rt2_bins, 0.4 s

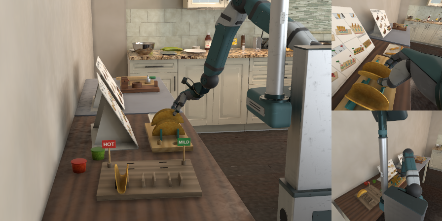R 530 395 124, 1 58 -81, 100 -2 0, 35, tips 15 20 124, 22 70 125, 4 70 125. Base. Camera -1285 669 597, 96 -12 -25, -13 -99 -1

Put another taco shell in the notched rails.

0 126 129 114 134 127 126 201 128 128 128 128 128 128 128 128 128 128 128 128
